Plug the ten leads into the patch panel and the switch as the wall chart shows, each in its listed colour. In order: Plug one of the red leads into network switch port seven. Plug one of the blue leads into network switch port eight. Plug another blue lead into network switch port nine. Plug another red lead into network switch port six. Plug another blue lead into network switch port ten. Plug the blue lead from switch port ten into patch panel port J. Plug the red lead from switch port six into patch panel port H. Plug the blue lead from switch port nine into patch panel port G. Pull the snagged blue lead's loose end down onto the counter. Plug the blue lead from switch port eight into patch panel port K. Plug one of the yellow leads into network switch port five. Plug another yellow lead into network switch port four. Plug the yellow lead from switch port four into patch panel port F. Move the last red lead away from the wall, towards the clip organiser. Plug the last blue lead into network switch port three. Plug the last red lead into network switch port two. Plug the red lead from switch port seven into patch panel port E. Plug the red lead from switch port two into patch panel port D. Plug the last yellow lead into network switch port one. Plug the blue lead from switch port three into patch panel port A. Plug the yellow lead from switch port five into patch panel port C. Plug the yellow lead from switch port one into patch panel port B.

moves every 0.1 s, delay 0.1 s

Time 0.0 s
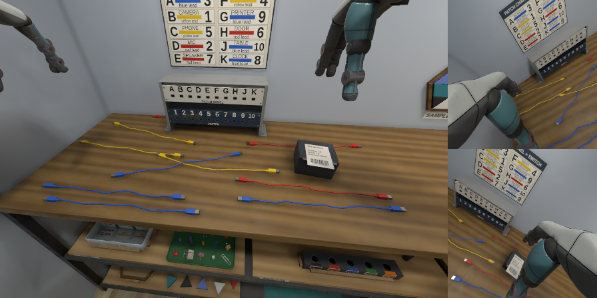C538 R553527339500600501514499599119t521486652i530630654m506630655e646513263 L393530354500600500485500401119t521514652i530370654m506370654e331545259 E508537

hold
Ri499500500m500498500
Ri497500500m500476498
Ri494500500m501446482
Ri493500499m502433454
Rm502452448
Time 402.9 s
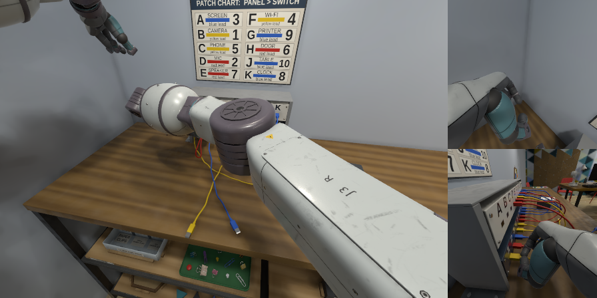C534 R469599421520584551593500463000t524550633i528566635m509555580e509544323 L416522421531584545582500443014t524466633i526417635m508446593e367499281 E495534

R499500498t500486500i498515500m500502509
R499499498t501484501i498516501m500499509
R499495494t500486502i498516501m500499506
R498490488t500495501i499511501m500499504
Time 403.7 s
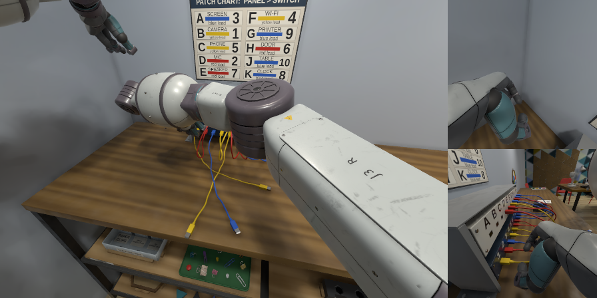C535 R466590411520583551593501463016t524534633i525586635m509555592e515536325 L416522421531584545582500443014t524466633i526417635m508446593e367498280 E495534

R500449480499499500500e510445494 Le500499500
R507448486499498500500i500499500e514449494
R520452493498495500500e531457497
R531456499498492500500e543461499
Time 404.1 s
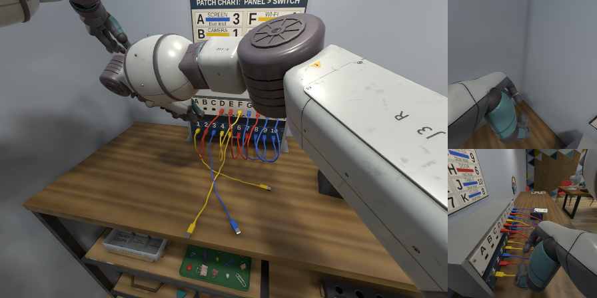C535 R467570404519583552594500466014t524534633i526582635m509555592e521515324 L416522421531584545582500443014t524466633i526417635m508446593e367498281 E495534

R541462504499490500500e551461498
R544466506499489500500
R546468507499488500500
R547469507499487500500 L500501499500501500500
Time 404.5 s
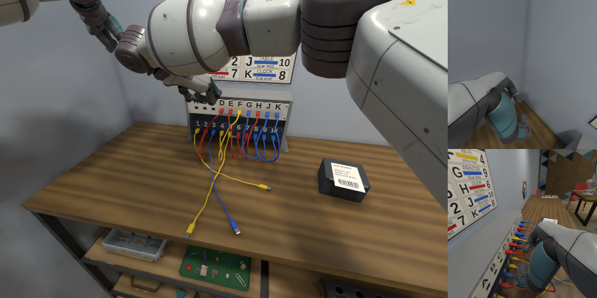C535 R483555405511584554598500480014t524534633i526582635m509555592e540499323 L416522421531584545582500443014t524466633i526417635m508446593e367498281 E495534

R547469507500487500500 L505505494500503500500
R547469507500488500500 L510510488500507500500
R546469507500488500500 L516515480500511500500
R546469507500488500500 L521520474500515500500
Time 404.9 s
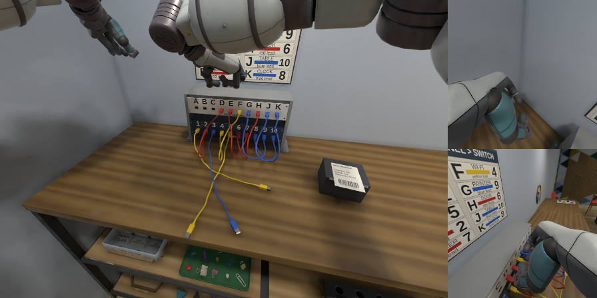C535 R501542408501584555600500498014t524534633i526582635m509555592e564490319 L418525418534584543578500437014t524466633i526417635m508446593e365499279 E495534

R545470508500488500500 L526525469500517500500
R545471508500488500500e550488479 L528528467500519500500
R543472507500488500500e546490479 L529528466500520500500
R539474506500490500500 L529528466499520499500
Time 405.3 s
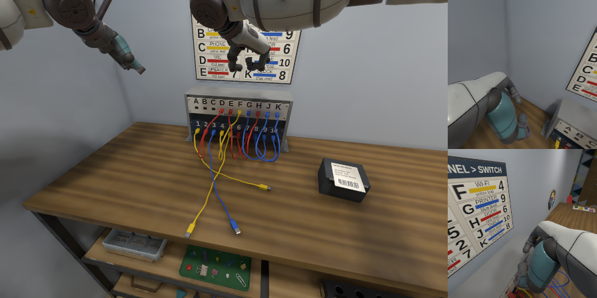C535 R519530411492584554599499515014t524534633i526582635m509555592e585484311 L430535405542584534561501421014t524466633i526417635m508446593e357506273 E495534

R529480505500492500500e533505489 L529527466499520499500e485515486
R520487504500494500500e526512496 L529529467499520499500e487514487
R510495503e515511500 L529529467500520499500e489516489
R504498502 L529529467500520499500e490515491
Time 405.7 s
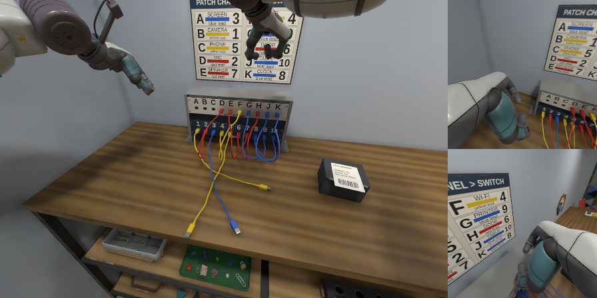C535 R530523413486584553597499526014t524534633i526582635m509555592e599485306 L442546391550584521537501407014t524466633i526417635m508446593e351512267 E495534

L529529467500520500500
L529528467499520500500
L530529466499520499500
L530528467499520499500
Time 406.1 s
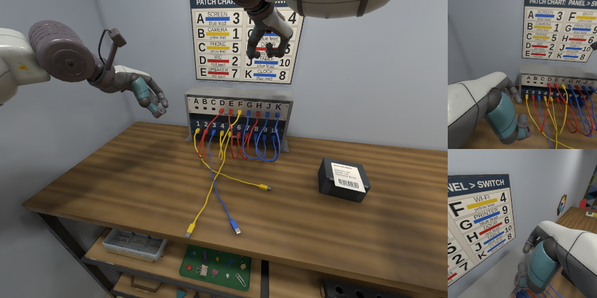C535 R531522413486584553597499526014t524534633i526582635m509555592e600486306 L454557377554584506511501401014t524466633i526417635m508446593e347518264 E495534

L530529467500520499500e499513502
L531528467500520500500
L531528467500519500500
L531529467499519499500
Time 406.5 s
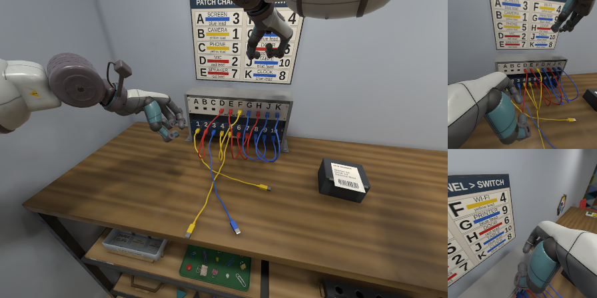C535 R531522413486584553597499526014t524534633i526582635m509555592e600486306 L467569362553584491483501401014t524466633i526417635m508446593e346523265 E495534

L531529468499520499500
L531529468499520500500e506514513
L532529467500520500500e507514514
L532528467500519499500e511516517
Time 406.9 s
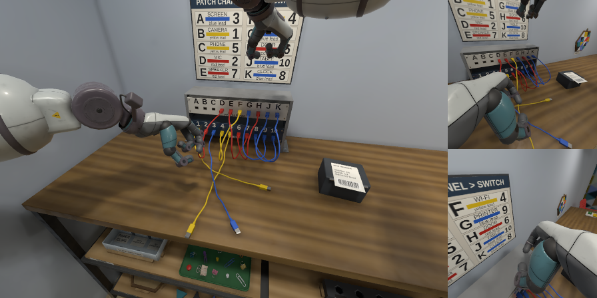C535 R531522413487584553597499526014t524534633i526582635m509555592e600486306 L479580348549584477457500410014t524466633i526417635m508446593e348529269 E495534

L532528467500519499500
L532528467499519500500
L532529467499520500500
L531529468500519500500e517520522
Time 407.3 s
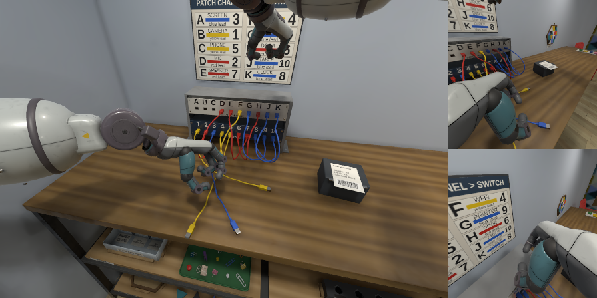C535 R531523413487584553597499526014t524534633i526582635m509555592e600487307 L492592334541584464434500424014t524466633i526417635m508446593e353537276 E495534

L528530470500517500500e518519521
L524529475500514500500e516519518
L515526485499509499500e513517513
L506522494
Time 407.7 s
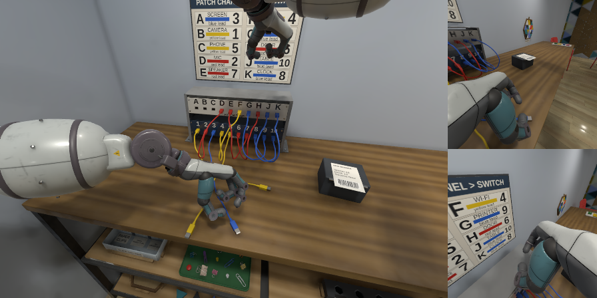C535 R531522413486584553597499526014t524534633i526582635m509555592e600486306 L502604322532584456419500441014t524466633i526417635m508446593e360544285 E495534

L501513499500501500500
hold
hold
hold
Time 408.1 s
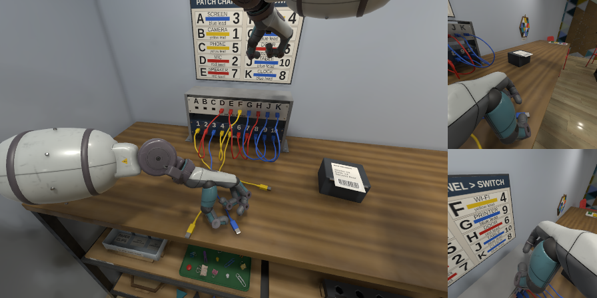C535 R531522413486584553597499526014t524534633i526582635m509555592e600486306 L503608321531584455418500443014t524466633i526417635m508446593e361547286 E495534

hold
hold
L501506503500501500500
L502513506500502500500
L503518507500502500500e506522504
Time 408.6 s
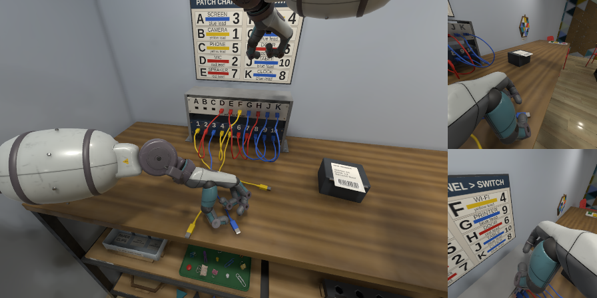C535 R531522413486584553597499526014t524534633i526582635m509555592e600486306 L503610322530584455417500444014t524466633i526417635m508446593e362548287 E495534

L502519506500502500500e505535500
L500518504e503536497
L499514502e501526496
L500508500
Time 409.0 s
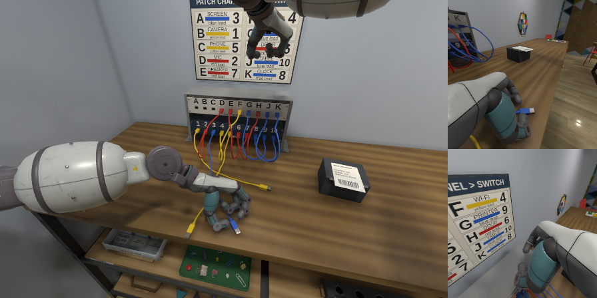C535 R531522413486584553597499526014t524534633i526582635m509555592e600486306 L504617324529584454416500446014t524466633i526417635m508446593e364559287 E495534

hold
hold
hold
L500502500
hold
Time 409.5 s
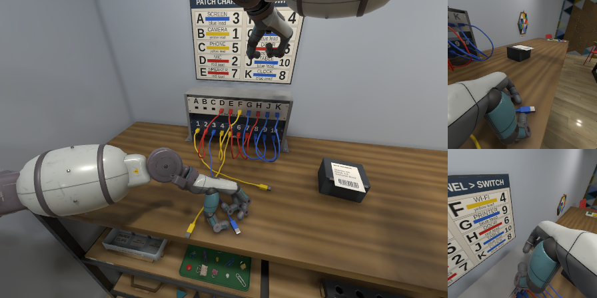C535 R531522413486584553597499526014t524534633i526582635m509555592e600486306 L504618324529584454416500446014t525466633i526417635m508446593e364562286 E495534

Lt499500501
hold
Lt498499501i500502500
Lt499496500i501505500
Li501505500
Lt499496500i501505500
Li500505500
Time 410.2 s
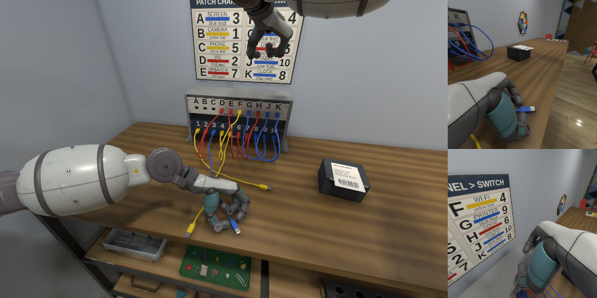C535 R531522413486584553597499526014t524534633i526582635m509555592e600486306 L504618324529584454416500446009t525463633i527422636m508446593e364562287 E495534

Lt499498500i500505500
Lt499498500i501505500
Lt499497500i501505500
Lt499496500i501505500
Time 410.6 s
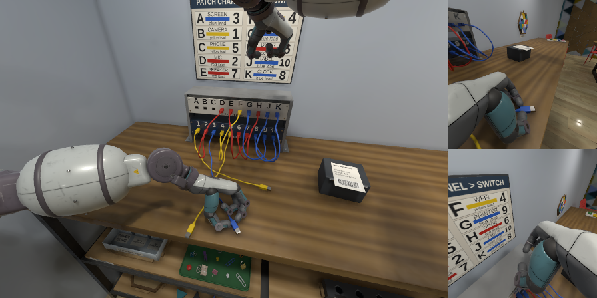C535 R531522413486584553597499526014t524534633i526582635m509555592e600486306 L504618324529584454416500446004t525461633i527428636m508446593e364562287 E495534

Lt499499500i500502499
Lt499496498i500504497m500500497
Lt500492496i501507495m500501496
Lt500491496i502508495
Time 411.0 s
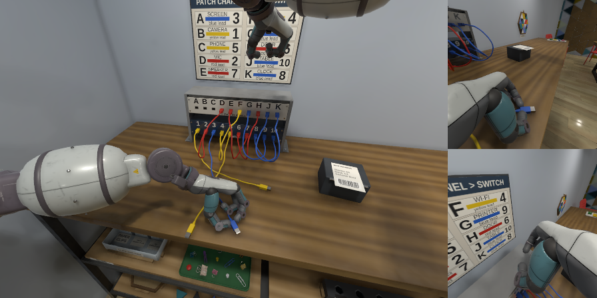C535 R531522413486584553597499526014t524534633i526582635m509555592e600486306 L504618324529584454416500446002t525461633i527430635m508446591e364562287 E495534

Lt500490497i502509496m500500496
L500499500m500500496
L500491500m500500496
L500480500t500492497i501508496m500500496
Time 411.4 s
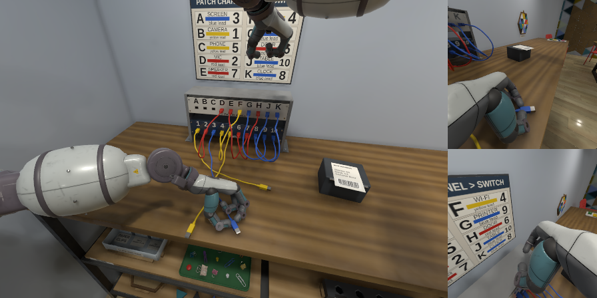C535 R531522413486584553597499526014t524534633i526582635m509555592e600486306 L504618324529584454416500446001t525459633i528430636m508446586e364562286 E495534

L499465501500498500500t500496498i501506497m501500496
L497456503500494500500t500497499i500505498m501500496e493475497
L494455507500488499500m500500497e488470492
L492461511500483499500m500499497
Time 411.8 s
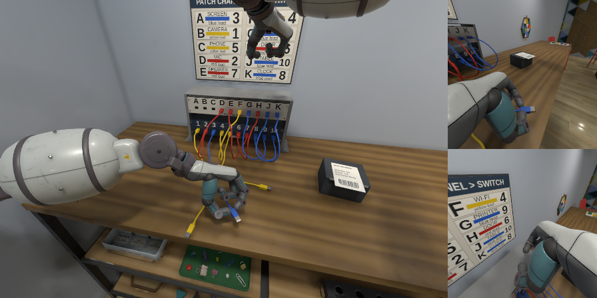C535 R531522413486584553597499526014t524534633i526582635m509555592e600486306 L503603325532584456419500441001t525460633i527430636m509446581e362557286 E495534

L491467513500481499500t500495498i501506497
L491470514500481500500t500494497m500498499
L491473513500480500500t500493497i501507496m500499499
L492473512500480500500t501492497i502508496
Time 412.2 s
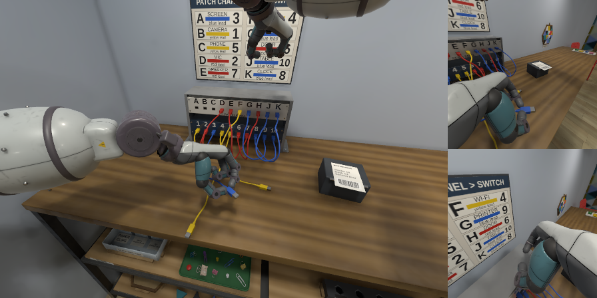C535 R531522413486584553597499526014t524534633i526582635m509555592e600486306 L500590331543584466438500422002t525460633i527430636m509445579e357546281 E495534

L492473512500480500500t501491496i502509495e494478492
L491473513500480500500e495480493
L492473513500480500500t501489496i502511495e497482495
L492472513500480500500e499484497
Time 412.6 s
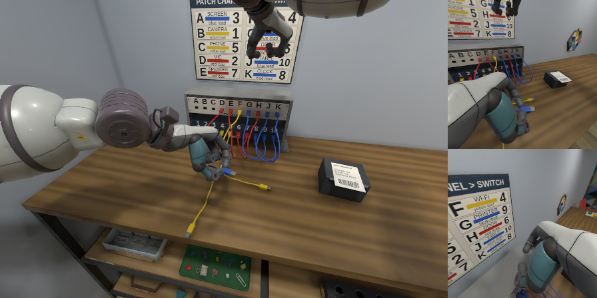C535 R531522413486584553597499526014t524534633i526582635m509555592e600486306 L497579337551584480463500407002t525459633i528430636m509445578e354537278 E495534

L492473512500480500500e501484499
L492474513500480501500
L493474514500480501500
L493475514500480501500
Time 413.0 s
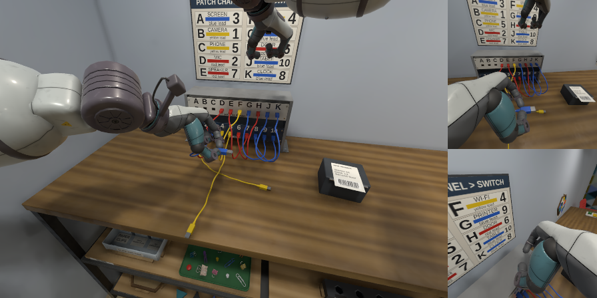C535 R531522413486584553597499526014t524534633i526582635m509555592e600486306 L494568344554584495491501400002t525459633i528430636m509445578e354531277 E495534

L492481516500480501500
L491485519500480501500
L489492523500480501500
L488496525500480501500e513489512
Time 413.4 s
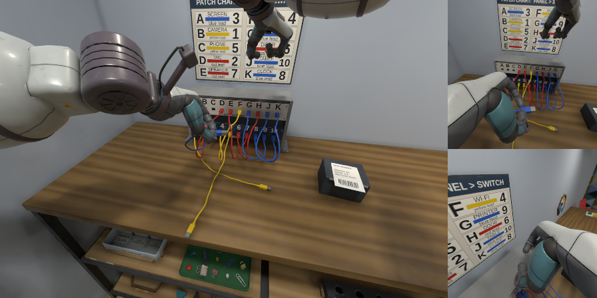C535 R531522413486584553597499526014t524534633i526582635m509555592e600486306 L489559353553584513522501403002t525459633i528430636m509445578e358525281 E495534

L487500527500480501500
L488500527500480501500
L488502527500480501500
L488502528500479501500
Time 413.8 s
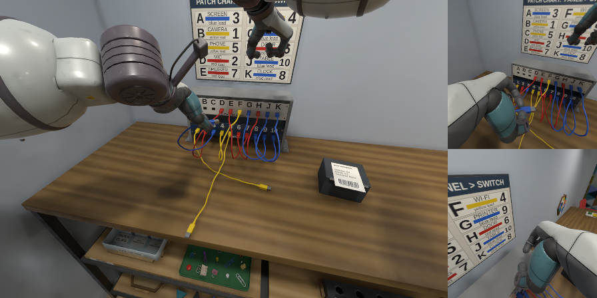C535 R531522413487584553597499526014t524534633i526582635m509555592e600486306 L484559363548584525545501411002t525459633i528430636m509445578e362523285 E495534

L487502528500479501500
L488502528500479501500
L488502528499480502500e523491518
L488503528499480502500
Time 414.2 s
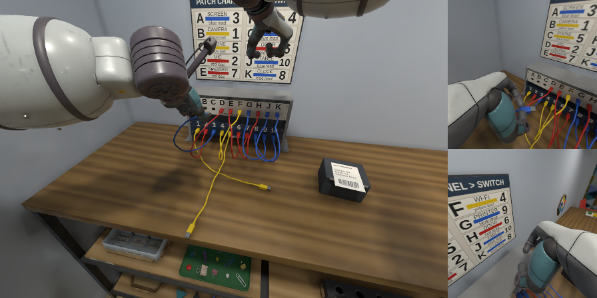C535 R531522413487584553597499526014t524534633i526582635m509555592e600486306 L478559376537584540571502430001t525459633i528430636m509445578e371520293 E495534

L488505528499479501500
L488508528500479501500
L489510528499479501500
L489511528499480501500
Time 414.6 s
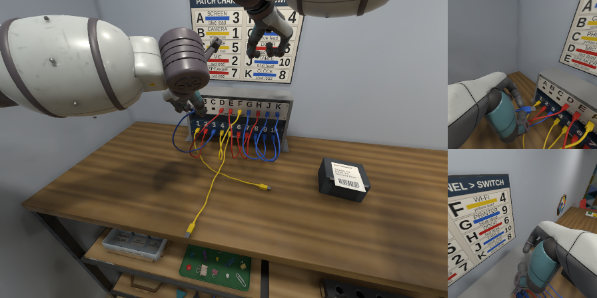C535 R531522413487584553597499526014t524534633i526582635m509555592e600486306 L473560386526584548587502450001t525459633i528430636m509445578e378519298 E495534

L489512528499480501500
L489512528500479501500
L489512529499479501500e532497518
L491513530499480501500e536489516
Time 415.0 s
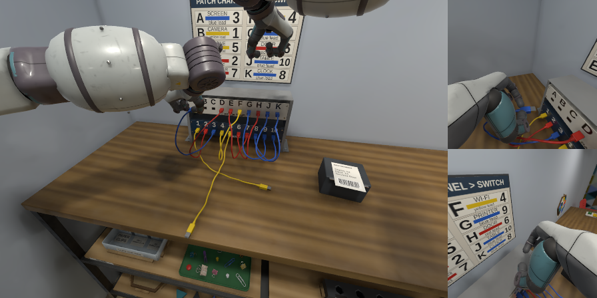C535 R531522413487584553597499526014t524534633i526582635m509555592e600486306 L467564398511584552597502476001t525459633i528430636m509445578e389521305 E495534

L494513535499483501500e538493517
L498515538500487501500e537504517
L501513535500493501500
L504511526t502490496
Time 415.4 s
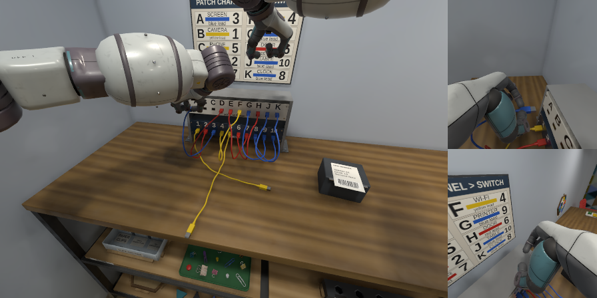C535 R531522413486584553597499526014t524534633i526582635m509555592e600486306 L464569412499585553600503498001t525459633i528430636m509445578e403520312 E495534

L503506513
hold
Lt501491496i500509495
L501500500t501494498i500506497
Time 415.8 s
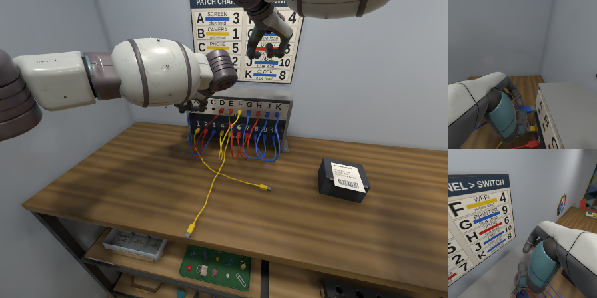C535 R531522413486584553597499526014t524534633i526582635m509555592e600486306 L465571417498585553600503499002t526459633i528430636m509445578e409522314 E495534

Lt501495498i500505497
hold
hold
hold
L501503503499503501500
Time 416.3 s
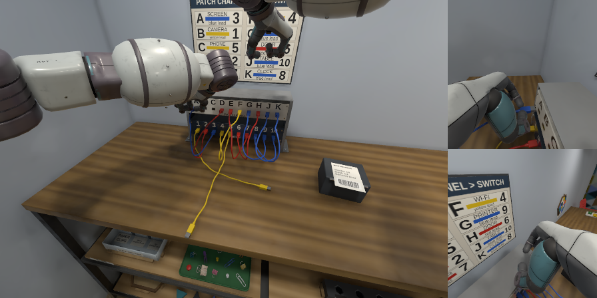C535 R531522413486584553597499526014t524534633i526582635m509555592e600486306 L465571417498585553600503499002t526460634i527430636m509445578e409522314 E495534

L502506506498505502500
L502505506498504501500
hold
hold
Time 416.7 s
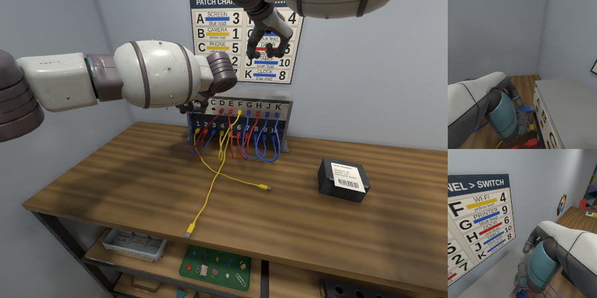C535 R531522413486584553597499526014t524534633i526582635m509555592e600486306 L466573419499586551600505494002t526460634i527430636m509445578e409522315 E495534

hold
hold
hold
hold
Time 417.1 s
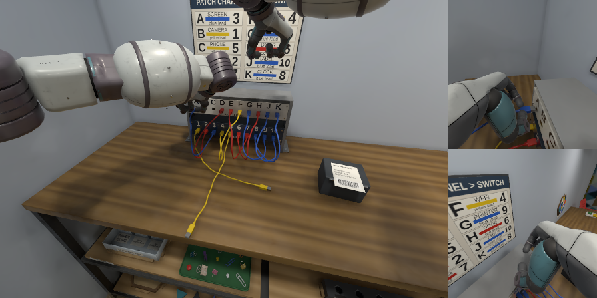C535 R531522413486584553597499526014t524534633i526582635m509555592e600486306 L466573419499586551600505494002t526460634i527430636m509445578e409522315 E495534

L500500501500501500500t500492497i501508496m500500501
L500499502501502500500t501489495i502510494
L501499504
L501500506t501489495i502511494
Lm500500499
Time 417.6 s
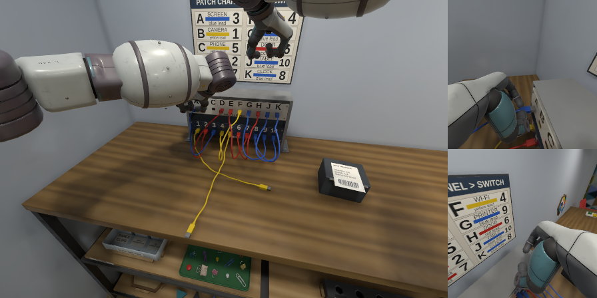C535 R531522413486584553597499526014t524534633i526582635m509555592e600486306 L466572420500585552600505492002t526459633i527430636m509445579e409522315 E495534

hold
Lt501488495i502512494
Lt502485493i503514492
Lt502486494
Lt501489495i502511494
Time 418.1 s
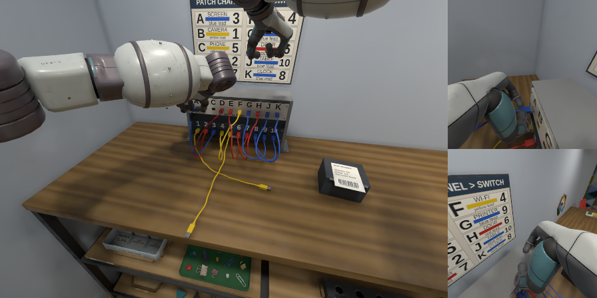C535 R531522413486584553597499526014t524534633i526582635m509555592e600486306 L466572421500585552600505492002t526459633i527430636m509445578e410522315 E495534

L501500501t501487494i502513492
Lt501485493i502515491
Lt501487494i502513492
Lt502485493i502515491
